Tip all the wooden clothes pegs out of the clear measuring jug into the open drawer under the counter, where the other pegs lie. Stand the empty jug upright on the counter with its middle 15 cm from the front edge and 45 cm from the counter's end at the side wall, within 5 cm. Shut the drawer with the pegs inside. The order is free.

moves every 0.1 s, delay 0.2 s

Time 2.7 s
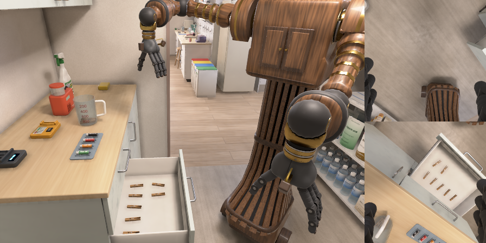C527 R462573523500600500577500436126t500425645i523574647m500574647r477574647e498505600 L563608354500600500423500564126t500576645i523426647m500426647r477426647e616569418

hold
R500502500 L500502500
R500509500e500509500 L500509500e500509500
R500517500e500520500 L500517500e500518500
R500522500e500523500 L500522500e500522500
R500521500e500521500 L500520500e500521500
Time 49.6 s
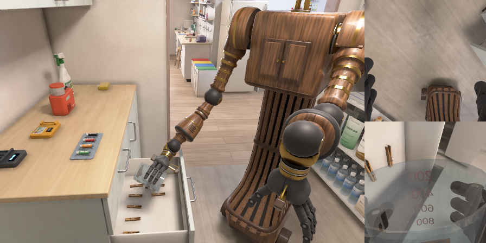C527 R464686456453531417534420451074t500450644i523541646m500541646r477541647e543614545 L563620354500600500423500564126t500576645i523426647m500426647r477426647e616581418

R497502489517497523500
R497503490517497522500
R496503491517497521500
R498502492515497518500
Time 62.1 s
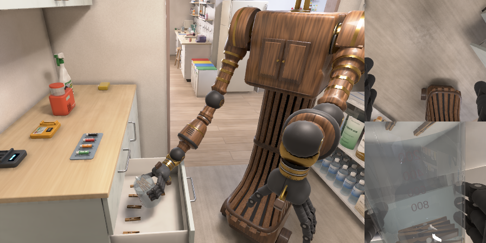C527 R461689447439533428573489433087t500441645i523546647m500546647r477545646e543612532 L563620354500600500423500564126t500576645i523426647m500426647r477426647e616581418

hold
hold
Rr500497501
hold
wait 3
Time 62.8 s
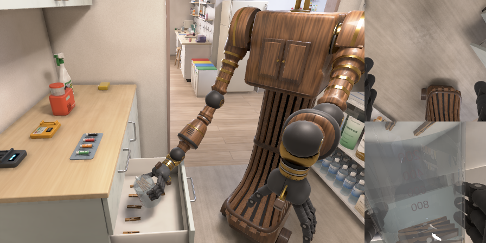C527 R461689447439533428573489433087t500441645i523546647m500546647r477546647e543612532 L563620354500600500423500564126t500576645i523426647m500426647r477426647e616581418

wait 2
Rt500507500i500498500m500499500r500499499
Ri500495500m500495500r500500499
Rr500501500
Rt500506501i500499500m500499500r500498500
Rt500509501i500498500m500498500r500495500
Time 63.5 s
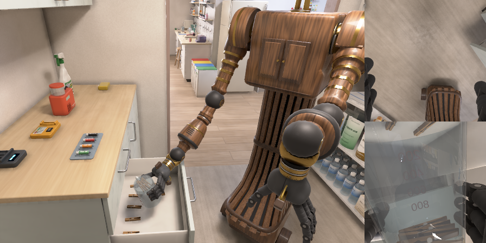C527 R461689447439533428573489433084t500444644i523545647m500546647r477547646e543612532 L563620354500600500423500564126t500576645i523426647m500426647r477426647e616581418

Rt500513501i500496500m500495500r500493500
Rt500514501i500493500m500493500r500492500
hold
Rt500511500
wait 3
R501498500499499501500
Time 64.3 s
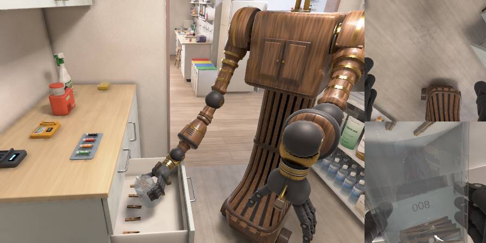C527 R461689447439533428573489433081t500448644i523545647m500546647r477547647e543612532 L563620354500600500423500564126t500576645i523426647m500426647r477426647e616581418

R502496501499498501500
R503493502498496501500
R506491503497493501500
R508489504496491501500
R510488505496490501500
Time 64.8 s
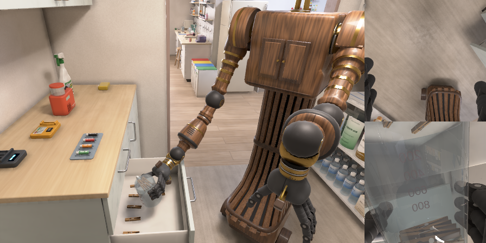C527 R462687447441531425575488435081t500448644i523545647m500546647r477547647e544613534 L563620354500600500423500564126t500576645i523426647m500426647r477426647e616581418

R511487505497489501500
R511488505498488500500
R511489506500488500500
R512489505501487499500
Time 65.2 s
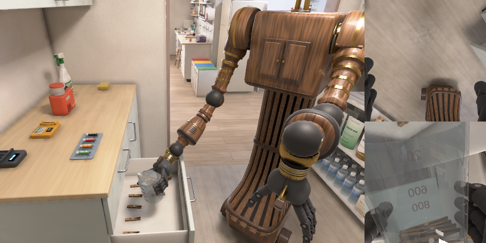C527 R466682449453526416584486448081t500448644i523545647m500546647r477547647e545614542 L563620354500600500423500564126t500576645i523426647m500426647r477426647e616581418

R512489505502487499500
R512490505504488499500
R512491506505488499500
R512491505506489499500
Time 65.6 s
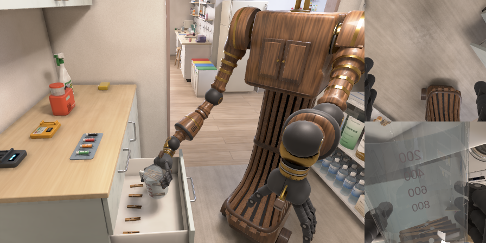C527 R471678451470528409593486465081t500448644i523545647m500546647r477547647e544614550 L563620354500600500423500564126t500576645i523426647m500426647r477426647e616580418

R511492505508490500500
R509492504509490500500
R508493504510491500500
R506493503510492501500
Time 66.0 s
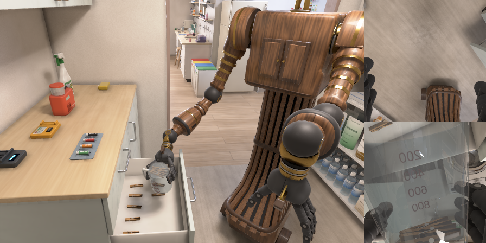C527 R477674453485538408597488479081t500448644i523545647m500546647r477547647e544614557 L563620354500600500423500564126t500576645i523426647m500426647r477426647e616580418

R504493502510494502500
R502493502509496502500
R501495502506498502500
R500497501504499501500
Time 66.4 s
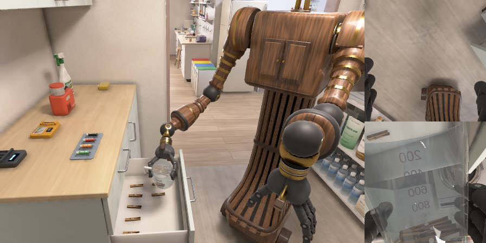C527 R480672455496553415599492490081t500448644i523545647m500546647r477547647e542613560 L563620354500600500423500564126t500576645i523426647m500426647r477426647e616581418

hold
hold
hold
hold
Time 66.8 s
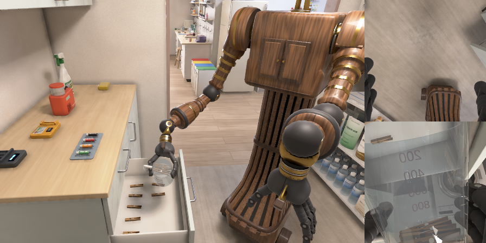C527 R480671455496557418599494491081t500448644i523545647m500546647r477547647e542613560 L563620354500600500423500564126t500576645i523426647m500426647r477426647e616581418

R501501500 L500502500
R501508500e500509500 L500508500e500509500
R500516500e500518501 L500516501e500518500
R500522500e500522500 L500523501e500523500
R500524500e500521499 L500524500e501522500
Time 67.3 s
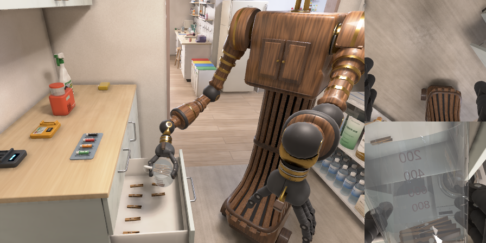C527 R480673455496557418599494491081t500448644i523545647m500546647r477547647e542615560 L563622354500600500423500564126t500576645i523426647m500426647r477426647e616582418

R500523501e500520499 L501523500e501521500
R500517501e500519501 L501517500e500519500
R500509500e500516503 L501509500e499515499
L500502500
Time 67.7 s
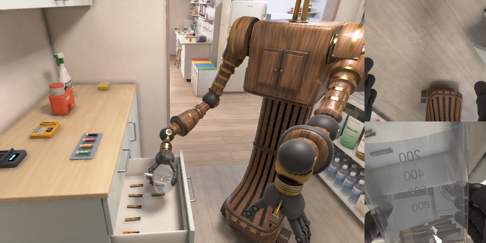C527 R480684455496557418599494491081t500448644i523545647m500546647r477547647e542626559 L563633354500600500423500564126t500576645i523426647m500426647r477426647e616594418

hold
hold
hold
hold
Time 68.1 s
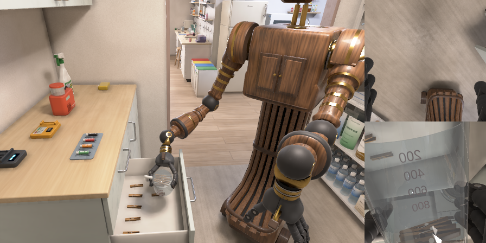C527 R480686455496557418599494491081t500448644i523545647m500546647r477547647e542628560 L562635354500600500423500564126t500576645i523426647m500426647r477426647e616595418

R500516501
R500532501
R501536500
R501536500
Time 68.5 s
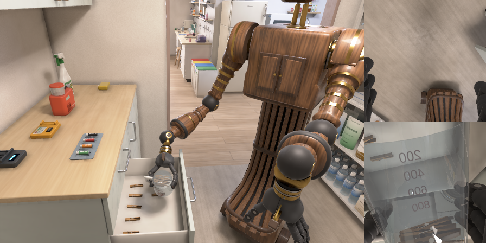C527 R480691455496557418599494491081t500448644i523545647m500546647r477547647e542628556 L563635354500600500423500564126t500576645i523426647m500426647r477426647e616595418

R500537501
R500537500
R500529500
R501515501t500510501i500492500m500493500r500493500
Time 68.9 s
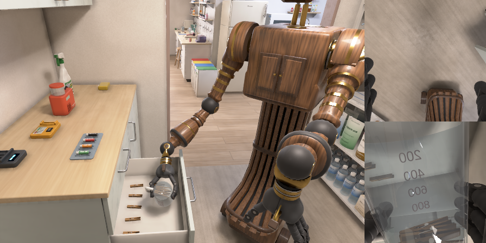C527 R480708455496556417599494491080t500448644i523545647m500546647r477546647e538627545 L563635354500600500423500564126t500576645i523426647m500426647r477426647e616595418

R501498502t500510501i500494500m500494500r500493500
R501482503501500501500
R500467500t500510500i500493499
R500457500
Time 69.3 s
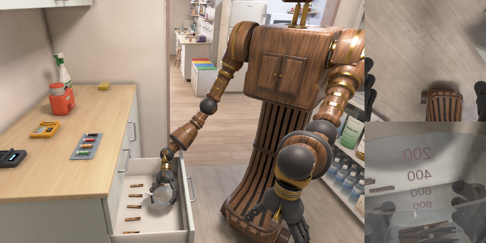C527 R480711456496557418599494491074t500451645i523543646m500542647r477543647e539628546 L563635354500600500423500564126t500576645i523426647m500426647r477426647e616596418

R500454500
R501468500
R500488500
hold
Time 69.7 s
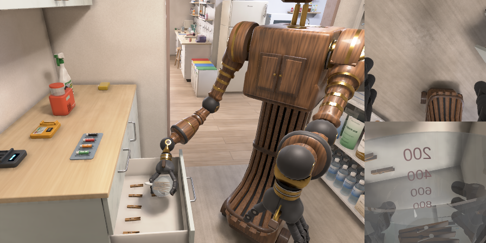C527 R480695455496557418599495491073t500451645i523542646m500542647r477543647e542629556 L563635354500600500423500564126t500576645i523426647m500426647r477426647e616595418

hold
hold
hold
R499496497500500498500t500512500i500493500m500493499r500492499
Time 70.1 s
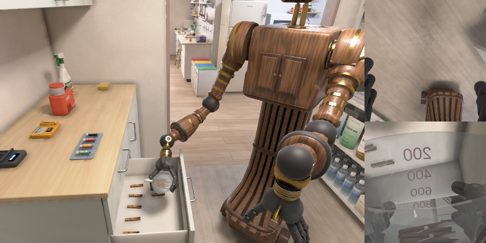C527 R480692455496557418599494491073t500451645i523542646m500542647r477543647e542629557 L562635354500600500423500564126t500576645i523426647m500426647r477426647e616595418

R497493492500501496500t500520499i500489500m500489499r500488499
R495488485499503494500t500522498i500487500m500488499r500487499
R493484478499505491500t500522498
R491479471500506488500
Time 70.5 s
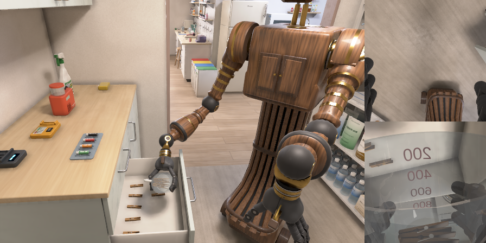C527 R480691454497557418599491490072t500452645i523542646m500542647r477542647e541628556 L563635354500600500423500564126t500576645i523426647m500426647r477426647e616595418

R490474465500507485500i500487499
R492471461500508483500
R494470459500509482500
R497470459501509481500
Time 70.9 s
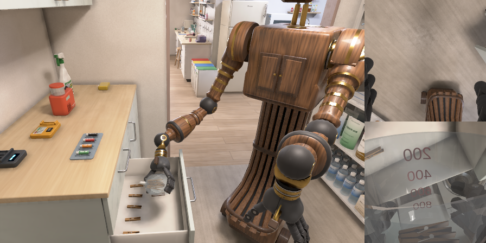C527 R476682441500556417595473482071t500453644i523541646m500542647r477542647e537627545 L563635354500600500423500564126t500576645i523426647m500426647r477426647e616595418

R499470460502509481500
R501470460503510481500
R503470460503510481500
R506469461504510481500
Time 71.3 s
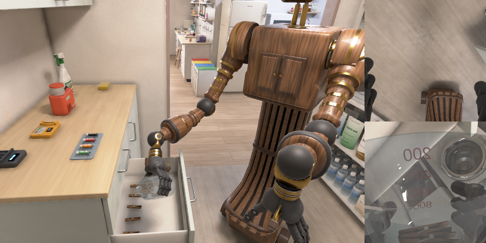C527 R474669423505557418579448469071t500453644i523541646m500541647r477542647e532622530 L563635354500600500423500564126t500576645i523426647m500426647r477426647e616595418

R508469461504511481500
R509469462505511481500 L498496500499500502500
R511469463505511481500 L494491500497500504500
R512467463505512482500 L489485499495499506500
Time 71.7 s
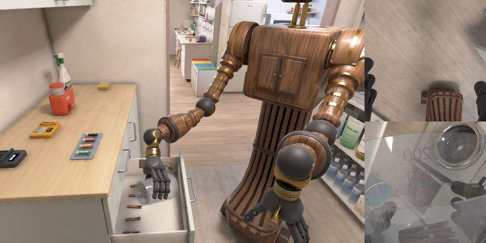C527 R477654403510560420551428453071t500453644i523541646m500541647r477542647e530612510 L562635354500600500423500564126t500576645i523426647m500426647r477426647e616596418

R514467464506512483500 L485479499494499509500
R514466465506513483500 L481473498492499512500
R515466466506513484500 L477469497490498514500
R515465467506514485500 L475466497490498515500
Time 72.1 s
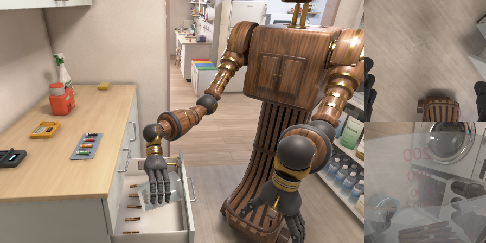C527 R482642388512563423524423441071t500453644i523541646m500541647r477542647e530604499 L557629353490599493423497563126t500576645i523426647m500426647r477426647e616597420

R515464468506514485500 L475466497489499516500
R515464470505514486500 L475466497489499515500
R514465473504514488500 L475468497490498514500
R511471479504512491500 L475474498491498513500
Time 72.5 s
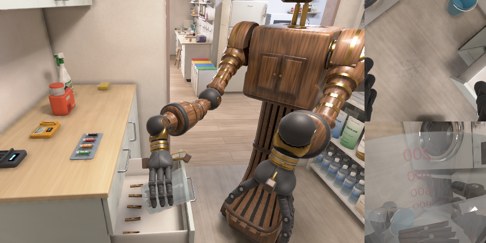C527 R490625371512567427488428432071t500453644i523541646m500541647r477542647e531588483 L545612351466591475423489563126t500576645i523426647m500426647r477426647e614599423

R508476484503510493500 L475482499492499511500
R506483489501507495500 L475491500494499507500
R503489494501505497500 L475499500496499504500
R501495498 L477506501
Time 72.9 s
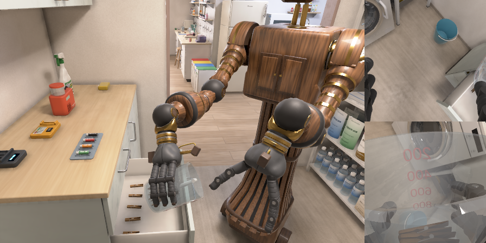C527 R494614363509569428468434432071t500453644i523541646m500541647r477542647e533580478 L534602349453581464424483563126t500576645i523426647m500426647r477426647e611599426

L478510502499499500500
R501499500 L481511501
L484509502499499500500
L490505501
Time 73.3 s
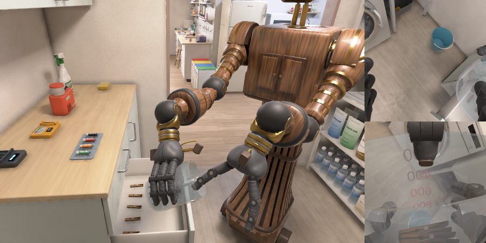C527 R495612361508570429463436433071t500453644i523541646m500541647r477542647e533578477 L524604349451578461423484562126t500576645i523426647m500426647r477426647e606596428

L494503501
L497501501
hold
hold
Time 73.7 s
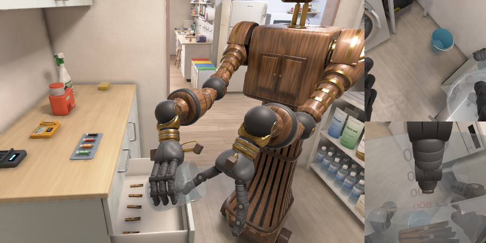C527 R495612361508570429463435433071t500453644i523541646m500541647r477542647e533578477 L518608350452578460423484562126t500576645i523426647m500426647r477426647e603594429

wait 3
L501499500
hold
hold
L498502501
L495505501500499500500
L491509501
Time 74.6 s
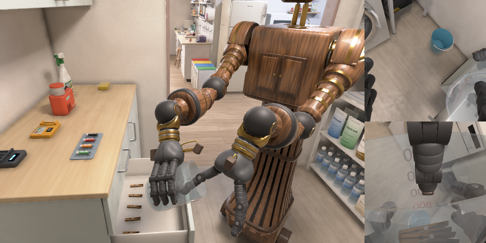C527 R495612361508570429464435433071t500453644i523541646m500541647r477542647e533578477 L518608350452578459423484562126t500576645i523426647m500426647r477426647e603594430

L489513501500498500500
L488513501500498501500
L488511501500498501500
L492508501
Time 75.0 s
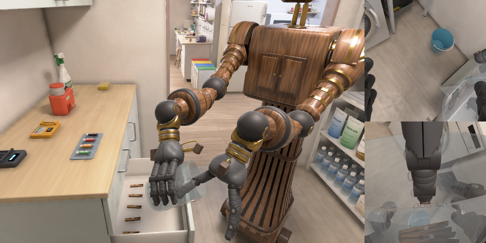C527 R495612361508570429464435433071t500453644i523541646m500541647r477542647e533578477 L515612350453578459422484560126t500576645i523426647m500426647r477426647e602592430

L496504501
hold
hold
hold
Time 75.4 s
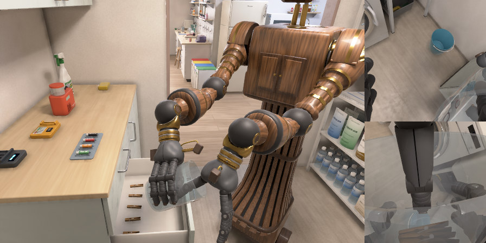C527 R495612361508570429464435433071t500453644i523541646m500541647r477542647e533578477 L511616350453577458421483559126t500576645i523426647m500426647r477426647e600591430

L499500501
L497501501500499499500
L495502501500498499500
L495502500
L496501500
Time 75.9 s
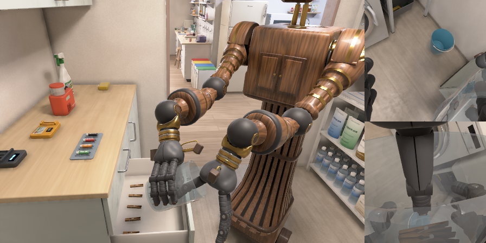C527 R495612361508570429464435433071t500453644i523541646m500541647r477542647e533578477 L510616350453578458420484558126t500576645i523426647m500426647r477426647e600590430

L496501500
L496502501500500499500
L495502501
L495501501
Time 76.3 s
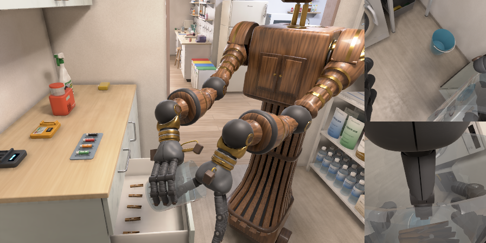C527 R495612361508570429464435433071t500453644i523541646m500541647r477542647e533578477 L508618350454578457419484557126t500576645i523426647m500426647r477426647e598587430

L496501501
L497501501500500501500
L498500501500502502500
L498499501501503503500
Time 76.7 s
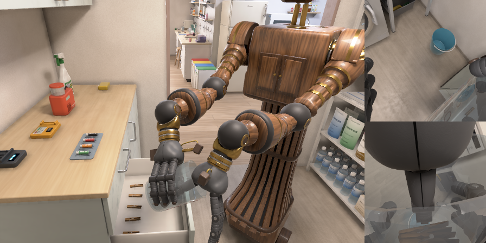C527 R495612361508570429464435433071t500453644i523541646m500541647r477542647e533578477 L505619350455578457419485557126t500576645i523426647m500426647r477426647e597585430

L498499502502502503500
L499498503502501503500
L499498503503501503500
L499498502503501503500t500504498
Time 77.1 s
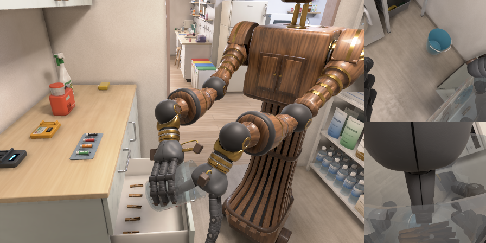C527 R495612361508570429464435433071t500453644i523541646m500541647r477542647e533578477 L504619351451577460422481559126t500574646i523426647m500426647r477426647e598586429

L499497502t500505498
R501500500 Lt500507497
Lt500508497
Lt500508496
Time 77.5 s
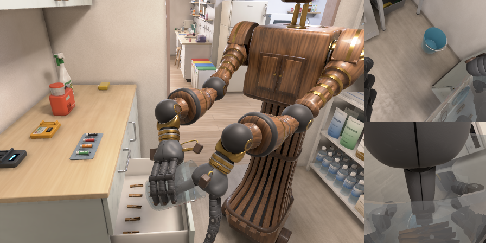C527 R494612361508570429464435433071t500453644i523541646m500541647r477542647e533578477 L504619351448577462423477559126t500571647i523426647m500426647r477426647e599586429

L500499501t500509496
L501499499498500499500t500509496
L502499498497499497500t500509496
L501500499497498496500
L500501500497497496500
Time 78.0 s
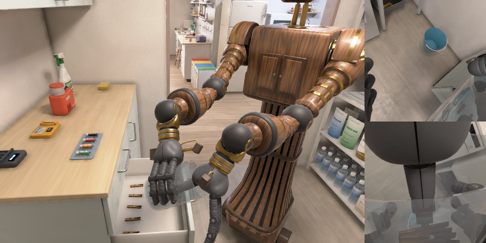C527 R494612361508570429464435433071t500453644i523541646m500542647r477542647e533578477 L505619351450577461422479559126t500575645i523426647m500426647r477426647e598586429

hold
L498501501
L497500501500501501500
L497498502501502503500t500503499
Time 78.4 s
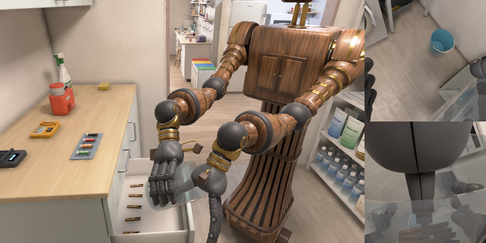C527 R494612361508570429464435433071t500453644i523541646m500542647r477542647e533578477 L505619350454578457420484557126t500578644i523426647m500426647r477426647e597585429

L497498503502502504500t500503499
L498498504503502503500t500503499
L500496504502502502500t500504498
L502495503501502502500
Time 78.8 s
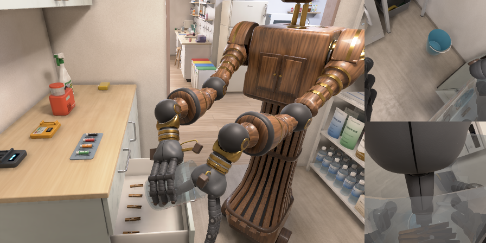C527 R494611361508570429464435433071t500453644i523541646m500541647r477542647e533578477 L504619351450577460422480559126t500575645i523426647m500426647r477426647e598585429

L503495502
L504495501t500507496
L504495501500501502500t500507496
L504495501t500507496
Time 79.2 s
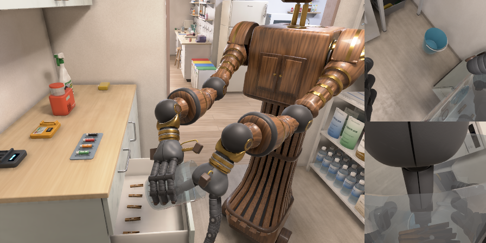C527 R494612361508570429464435433071t500453644i523541646m500542647r477542647e533578477 L505618351449577462423478560126t500574646i523426647m500426647r477426647e599587429

L505496500501501501500t500504498
L505497500501501501500t500499501
L505497500t500496502
L504497501500501501500
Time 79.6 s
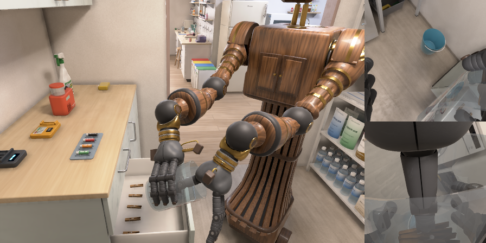C527 R495612361508570429464435433071t500453644i523541646m500542647r477542647e533578477 L506616351446576463424476561126t500580643i523426647m500426647r477426647e601590429

L502498501
hold
hold
L500498500501501501500
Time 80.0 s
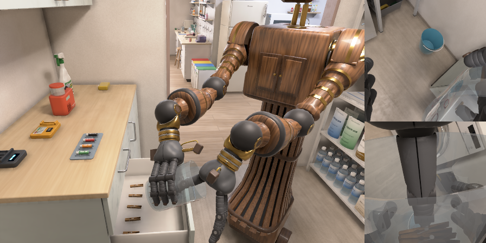C527 R495612361508570429464435433071t500453644i523541646m500542647r477542647e533578477 L508616352445575464425475561126t500577644i523426647m500426647r477426647e601591429

L499497501501503503500
L497496502500505507500
Ri500488500m500488498r500487498 L495495504501507509500
L492494505502509511500
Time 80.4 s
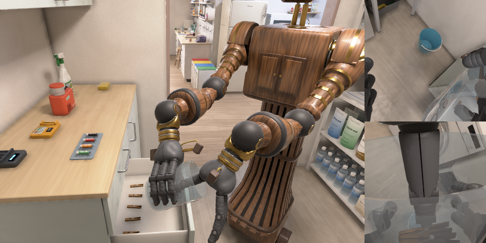C527 R495612361508570429464435433071t500453644i523541646m500542647r477542647e533578477 L507615352443575466427473563126t500576644i523426647m500426647r477426647e602591429

L490494505502509512500
L490495505502507511500
L490495505502506510500
L493497504502505507500
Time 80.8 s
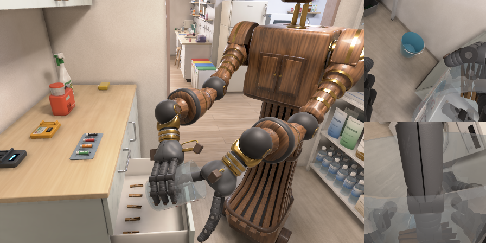C527 R495612361508570429464435433070t500453644i523542646m500541646r477542647e533578477 L503613354428565475440461570126t500576644i523426647m500426647r477426647e605593427

L496498503502503504500
hold
L500499501500500501500
hold
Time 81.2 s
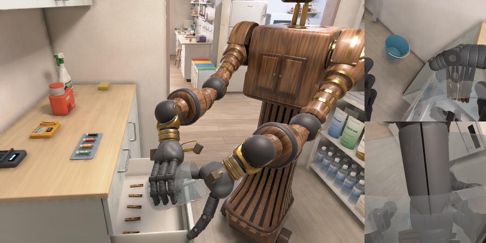C527 R495612361508570429464435433070t500453644i523542646m500541646r477542647e533578477 L500612355420557482450453573126t500576644i523426647m500426647r477426647e606593426

hold
L499500500
L497501501501500500500
L496502502502500500500
